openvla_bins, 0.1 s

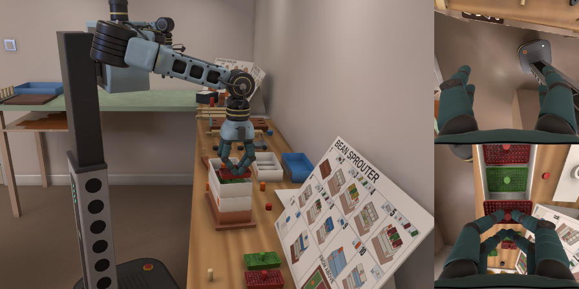R 50 61 948, -2 95 32, 98 -4 18, 7, tips 19 -10 131, 19 14 131, -19 6 130, -19 -6 130. L -239 -339 1722, -1 94 33, 16 33 -93, 112, tips 19 66 131, 19 -66 131, -19 -66 131, -19 66 131. Base. Camera 543, 1 -95 -32

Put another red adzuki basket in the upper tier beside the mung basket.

127 128 129 128 128 128 0 128 128 128 128 128 128 128 128 128 128 128 128 128 128 128 128 128 128 255 128 128 128 128 128 128 128 128 128 128 128 128 128 128 128
